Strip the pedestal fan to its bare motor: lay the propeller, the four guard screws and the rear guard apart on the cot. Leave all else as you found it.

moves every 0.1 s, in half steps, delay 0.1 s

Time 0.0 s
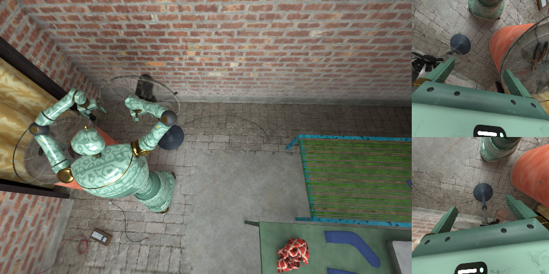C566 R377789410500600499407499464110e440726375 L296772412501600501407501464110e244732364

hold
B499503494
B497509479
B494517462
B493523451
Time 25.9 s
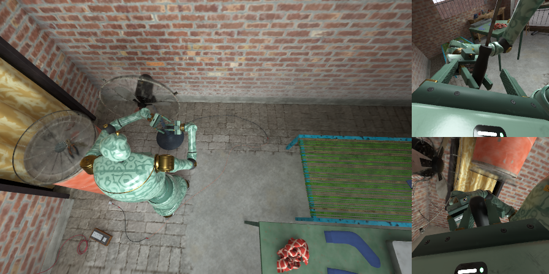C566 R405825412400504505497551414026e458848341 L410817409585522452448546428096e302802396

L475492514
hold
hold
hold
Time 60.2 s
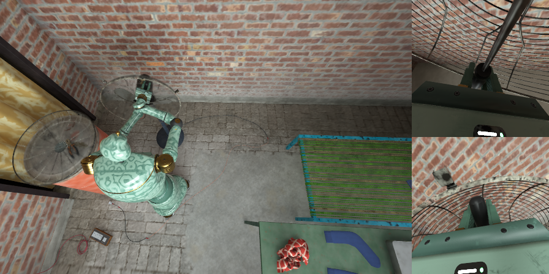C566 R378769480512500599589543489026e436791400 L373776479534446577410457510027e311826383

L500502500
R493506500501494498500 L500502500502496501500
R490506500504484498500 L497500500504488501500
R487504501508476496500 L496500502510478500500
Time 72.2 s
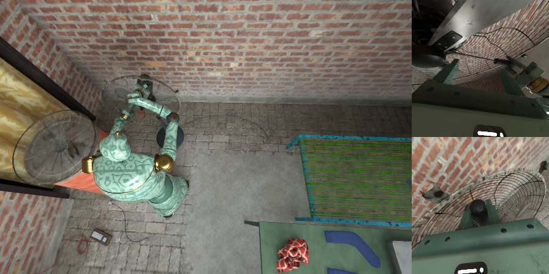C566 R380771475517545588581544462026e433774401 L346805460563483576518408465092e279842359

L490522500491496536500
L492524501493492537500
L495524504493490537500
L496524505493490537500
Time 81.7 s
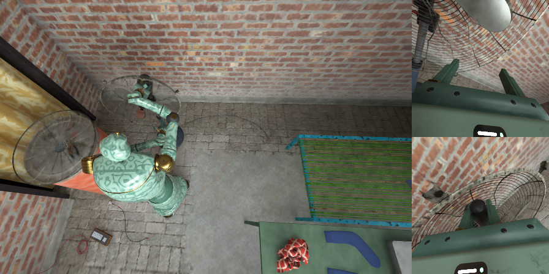C566 R380771475517545588581544462026e433774401 L404853445519509598587453487092e327841364

L529492491519508467500
L518482496516510467500
L506474502512512467500
L493466507510512465500
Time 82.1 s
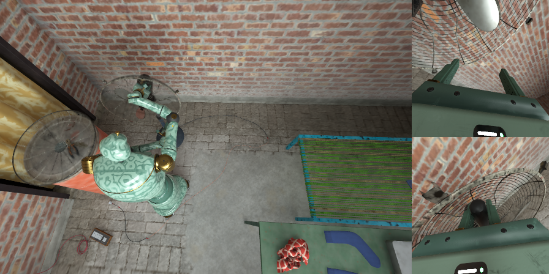C566 R380771475517545588581544462026e433774401 L409851443526491596572436475092e330840364

L485458511511512464500
L481454513511512464500
L477454515512512467500
L475452514512512467500
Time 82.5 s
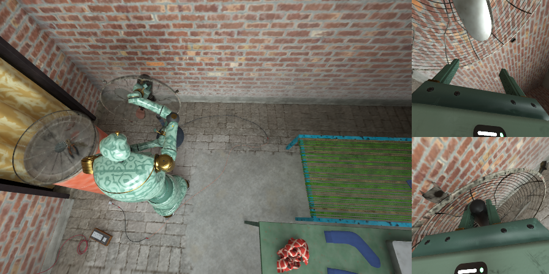C566 R380771475517545588581544462026e433774401 L406842446530475592550422463092e325839367

L475452514512512467500
L475452514510512465500
L475452514510512465500
L475452514513512465500
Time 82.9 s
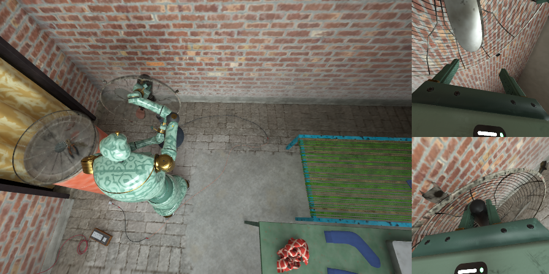C566 R380771475517545588581544462026e433774401 L401832449530460587525416453092e321838371

L472454514513512465500
L475452514510512465500
L473452513510512465500
L473452513512512467500
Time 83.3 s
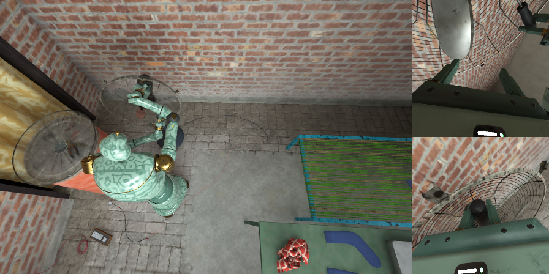C566 R380771475517545588581544462026e433774401 L395822452525446580498417444092e320835373

L473452513513512465500
L473452513511512464500
L473454513510512465500
L472454514510512465500
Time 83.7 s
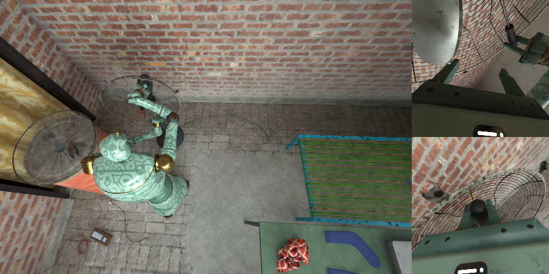C566 R380771475517545588581544462026e433774401 L390813455518435574475425439092e322833375

L471454513510512465500
L471454513512512467500
L471454513512512467500
L471454513511512464500
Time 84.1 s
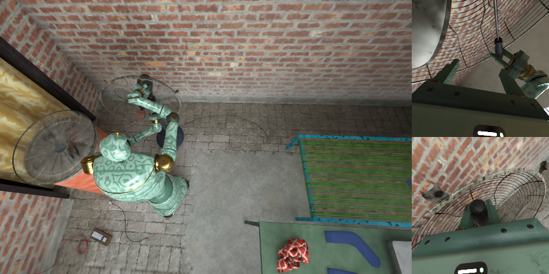C566 R380771475517545588581544462026e433774401 L383802459505425566449441437092e326829378

L471456513510512465500
L473456513510512465500
L471456513510512465500
L479466509509508474500
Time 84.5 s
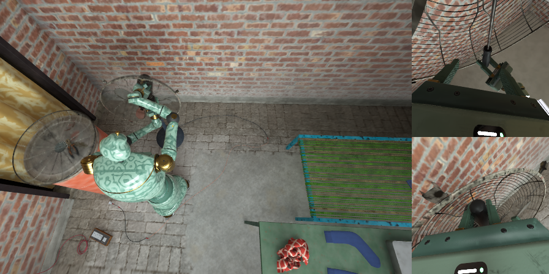C566 R380771475517545588581544462026e433774401 L377793462491420559431462439092e331824380

L489484505505504486500
hold
hold
hold
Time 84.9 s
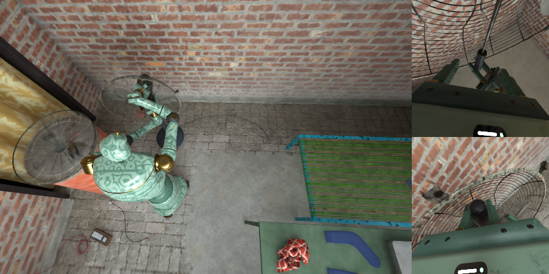C566 R380771475517545588581544462026e433774401 L374790463485419557426471440092e333822381

L495478514499500502460
L492456529500500500460
L490448535500500500460
L492452531
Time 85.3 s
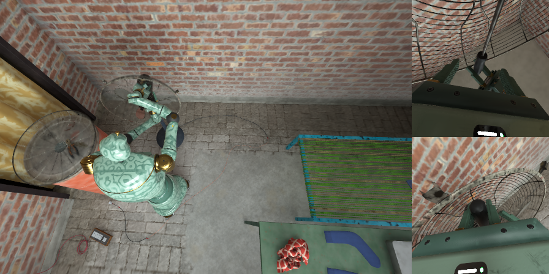C566 R380771475517545588581544462026e433774401 L373782468485419557426471440092e332818384

L493458527
L494466522
L495470521500500500482
L495474516
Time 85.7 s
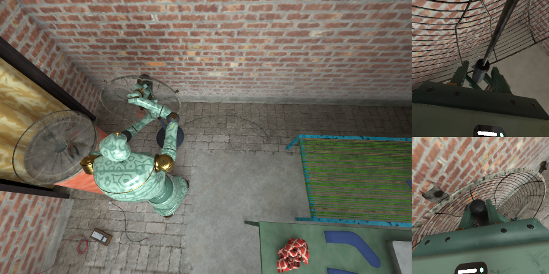C566 R380771475517545588581544462026e433774401 L371775474485419557426471440047e333812387

L499482509
hold
L498498499
hold
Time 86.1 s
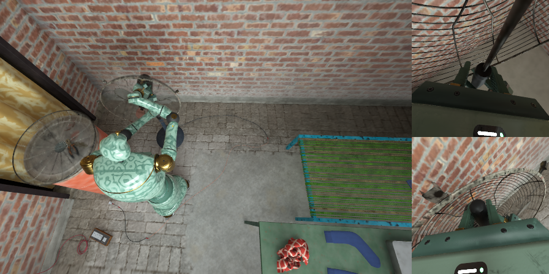C566 R380771475517545588581544462026e433774401 L371772475485419557426471440044e334810388

hold
hold
L501498498500500500460
L501498498500500500460
L500498497500500500464
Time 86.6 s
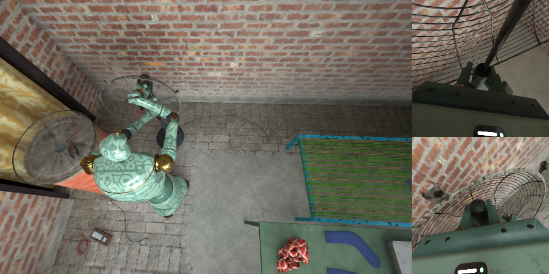C566 R380771475517545588581544462026e433774401 L371772475485419557426471440027e334810388

hold
hold
hold
R501498496502500501514 L501498496
R503498492 L501498491
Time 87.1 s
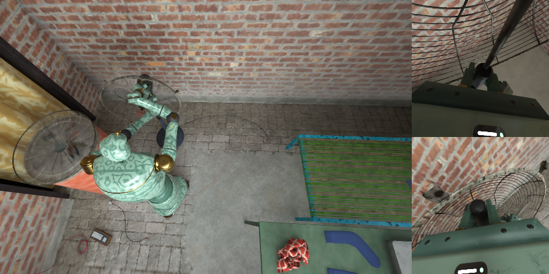C566 R380771474517545588581545462026e434774401 L371772475485419557426471440027e333810388

R502498494 L500500493
L500500497498502499500
R500498497505504496500 L502500501494512501500
R501496498509508494500 L505502504488526503500
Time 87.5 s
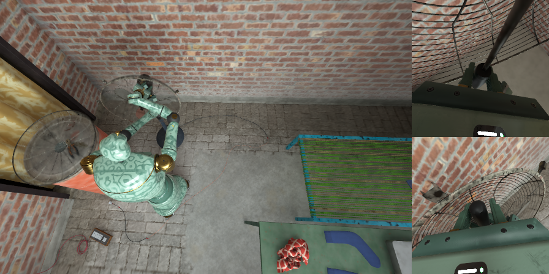C566 R381771474518543588581545462040e434774401 L372773474487421560424469443027e330813388

R500494500512508494500 L505502504484532505500e426524510
R501494498513510492500 L506502502484534505500
R504496498513510492500 L507502500484534505500
R504496498512510494500 L507502500485532504500
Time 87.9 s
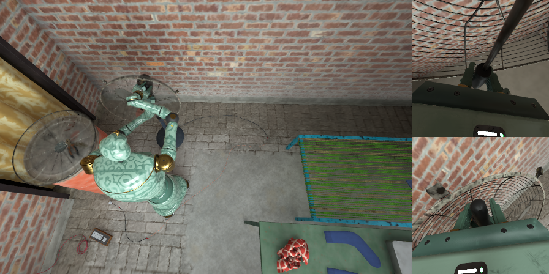C566 R381770474527534590580544460040e432775401 L373773475506428570414461468027e315817389

R501494498514508495500 L507502500485532504500
R501494498515508493500 L507502500484532505500
R503494500512510494500 L506502499484532505500
R504496498512510494500 L506502499485532504500
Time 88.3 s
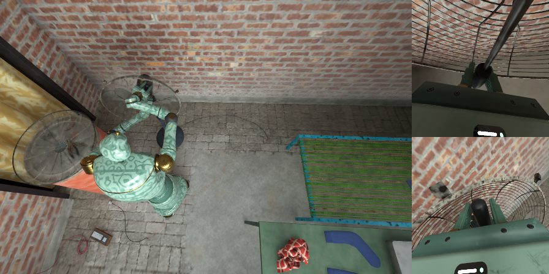C566 R382769474534524591579545459040e429776402 L374774475526438574411456494027e304816390

R502496497512508494500 L506502499483532503500
R502494497512508494500 L506502499482532504500
R502494497513510492500 L507502498484532505500
R501496498512508494500 L505500496485534504500e460466508
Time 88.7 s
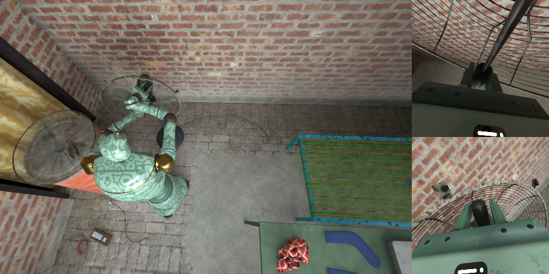C566 R382768474541514590579544458040e427777402 L376775475545448572414454521027e295812391

R501498498508506496500 L505502496485534504500
L505500496485530504500
L504502498490518503500
hold
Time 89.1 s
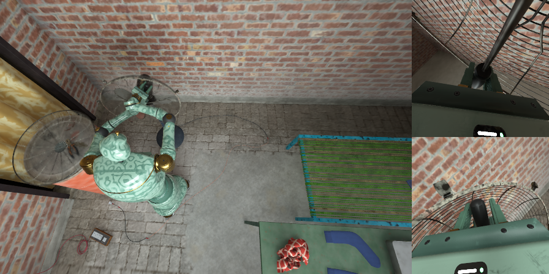C566 R382768474544510589579544457040e426777401 L377775475561456566421455543027e289806392

L500498500
hold
R500498500
R499502504
R500506507
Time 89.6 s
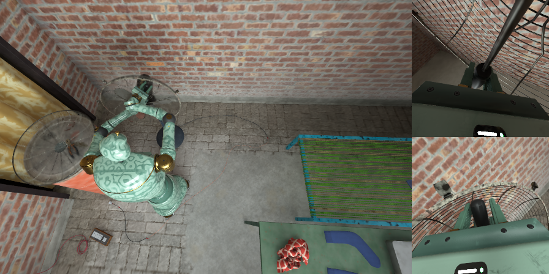C566 R383768474544510589579544457040e426777402 L377775475561456566422455543027e288806392

R499504504
hold
hold
hold
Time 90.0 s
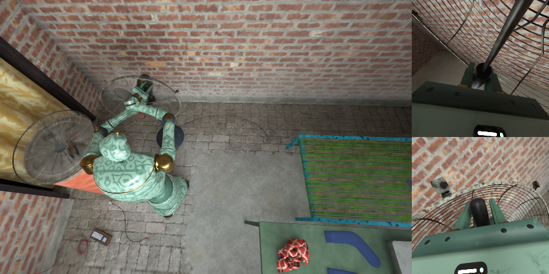C566 R382769475544510589579544457040e425777401 L377775475561456566422455543027e288806392

R500500500500500500460
hold
R500498497
hold
hold
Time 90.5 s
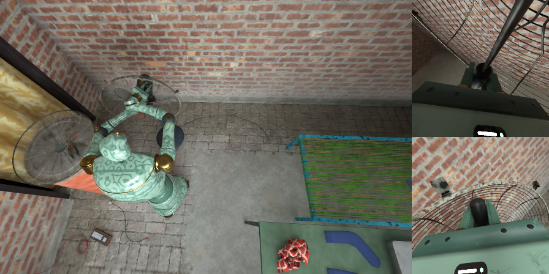C566 R382769475544510589578544457026e425777401 L377775475561456566422455543027e288806392

hold
L500498500500500500540
L501498498500500500540
L501498498500500500540
L500500497500500500530
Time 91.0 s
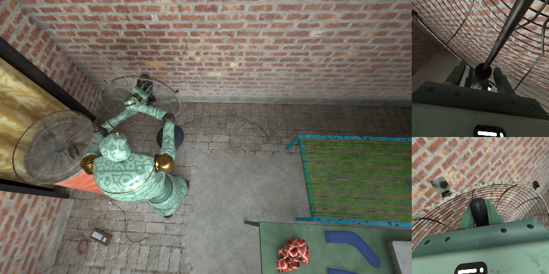C566 R382769475544510589579544457026e425777401 L377775475561456566422455543071e289806392

hold
hold
L491504489
L476516472
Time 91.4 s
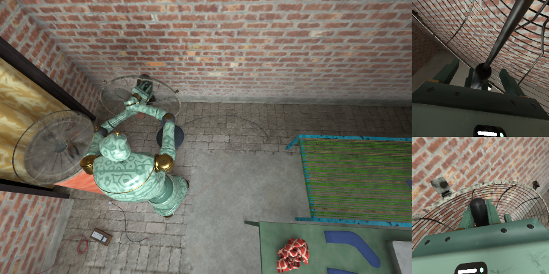C566 R382769475544510589579544457026e425777401 L376776474561456566422455543092e287807392

L463526459
L456532451
L456538445e441524465
L455546440e441524459
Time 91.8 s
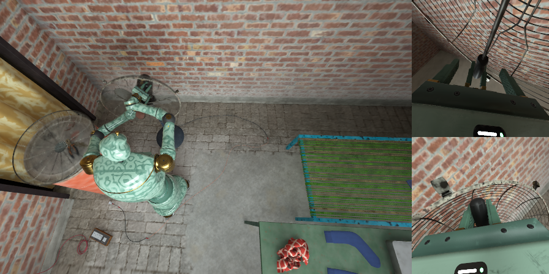C566 R382769475544510589579544457026e425777402 L367783464561456566422455543092e276812385

L467556446501498506500
L493564463502492514500
L519574481505488524500
L541580495505484531500e525518503
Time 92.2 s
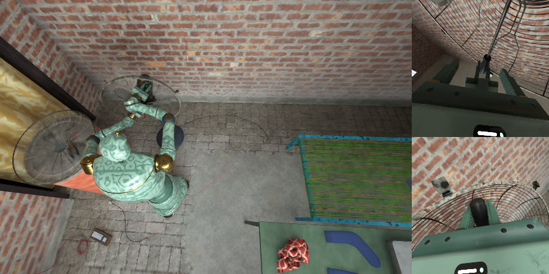C566 R382769475544510589579544457026e425777402 L365797456562461569424447538092e271818379

L549582501505482534500e537516510
L550582502505482534500e543516512
L549584504504482532500e549518511
L549584504505482534500e553520509
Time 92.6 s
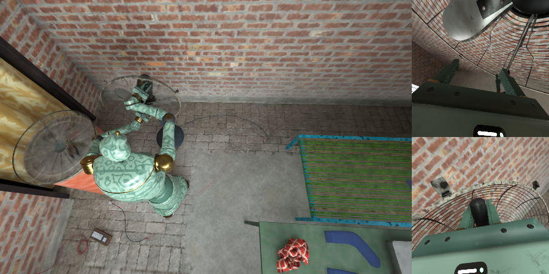C566 R382769475544510589579544457026e425777402 L376815457559474576435428525092e280822381

L549582504505482534500e557520507
L548582503504482532500e562522503
L548582503504482532500e567522499
L548582503505482534500e571522497
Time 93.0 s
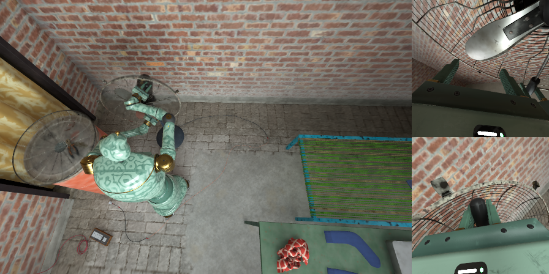C566 R382769475544510589579544457026e425777402 L385831458554483582450415516092e290825382

L548582503504480535500e576522494
L548582503502480534500e583520488
L543574502504482532500
L538570503504482532500
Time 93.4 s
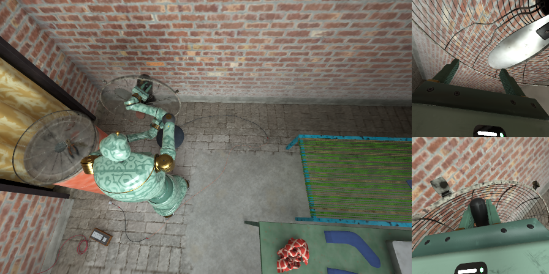C566 R382769475544510589579544457026e425777402 L396852460544494590474404506092e312831380

L529558504504484532500
L518544503502488534500
L503528502499492536500
L489512502493498537500
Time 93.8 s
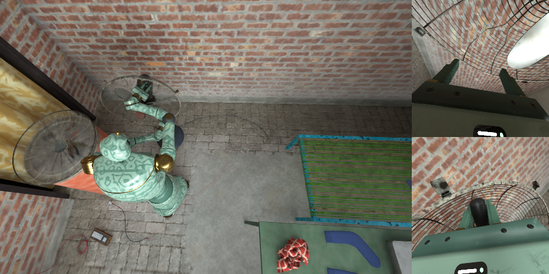C566 R382769475544510589579544457026e425778402 L400862460536502593499400503092e323831377

L476500502493502537500
L470490503493504537500e451480526
L466486502493504537500e452474529
L465484504492502539500e454470529
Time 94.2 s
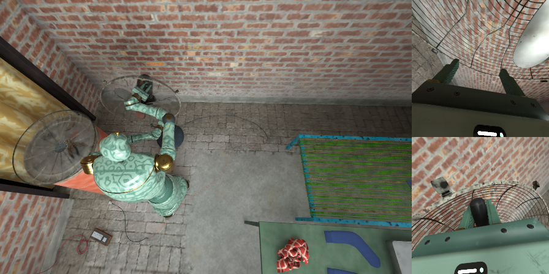C566 R382769475544510589579544457026e425777402 L394861461535517592527404508092e313828382

L463484503492502539500
L463482503495504538500
L465482504495504538500
L465482504493502537500
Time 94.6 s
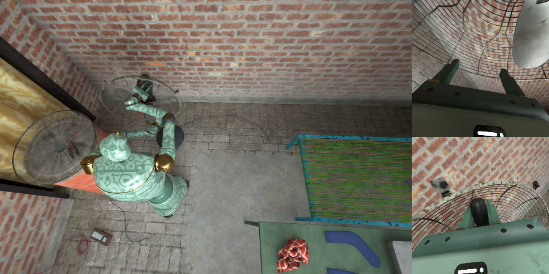C566 R382769475544510589579544457026e425778402 L387857462530531590553416511092e305821387

L463482503493502537500
L462482502493502537500
L462482502493502537500e483458520
L463482503493502537500
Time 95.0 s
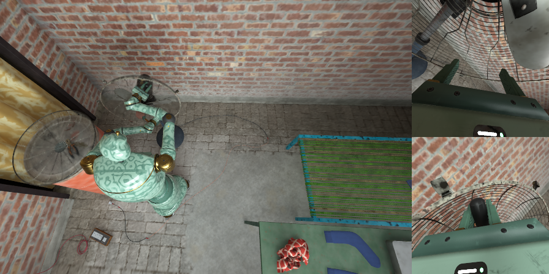C566 R382769475544510589579544457026e425778402 L380854462522542588572432514092e302816390

L463482503493504537500
L463482503493504537500
L460480503493502537500
L460480503492502539500
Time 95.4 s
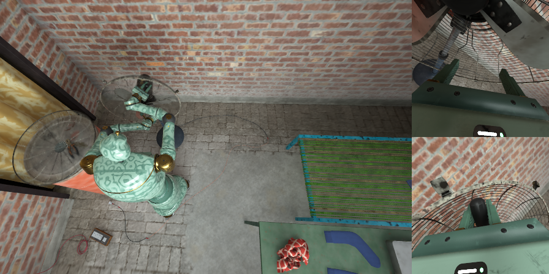C566 R382769475544510589579544457026e425777402 L372850463512551585588455514092e299807394

L462478502492502539500
L462478502495502538500
L462480502495502538500
L463478503493502537500
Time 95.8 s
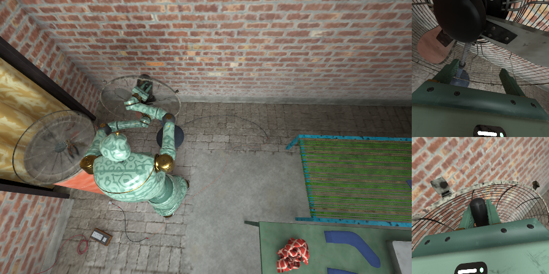C566 R382769475544510589579544457026e425777402 L362845464496557582598487514092e298799396

L462478502493502537500
L462478502493502537500
L462476502493502537500e502470507
L462476502493502537500e502470507
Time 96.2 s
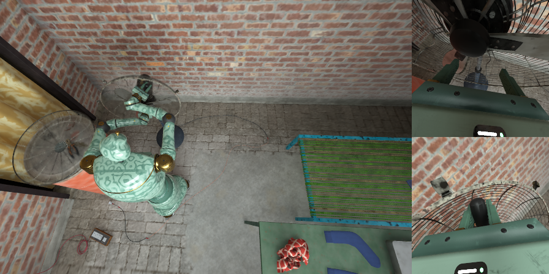C566 R382769475544510589579544457026e425777402 L355841464483558580599512512092e297795397

L462476502493502537500
L462476505493502537500
L470480503496502529500
L486490499
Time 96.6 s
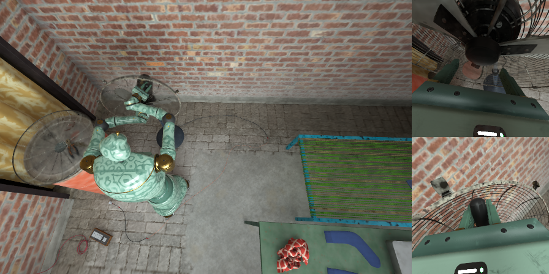C566 R382769475544510589579544457026e425778402 L347836465469555577592539509092e298790399

L497498498
L501500498500500500500
hold
hold
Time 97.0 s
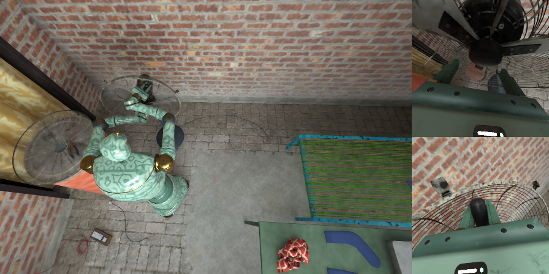C566 R382769475544510589579544457026e425778402 L346836465468554577591542509092e298789399

hold
L502500514492496501500
L504500528486494502500
L504498532
L501498526
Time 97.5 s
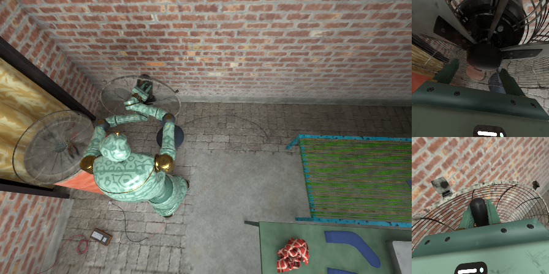C566 R382769475544510589579544457026e425778402 L346836468465558574590543509092e301789399

L498498513
hold
L500498500500500500500
hold
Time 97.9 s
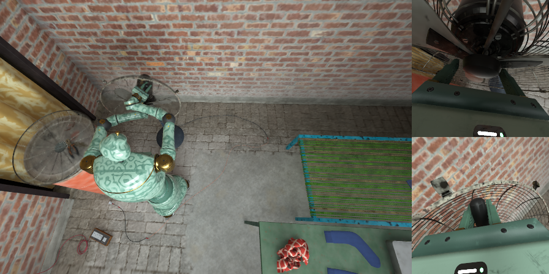C566 R382769475544510589579544457026e425778402 L346836472465559573590543508092e303789399

hold
L498498499500500500474
hold
hold
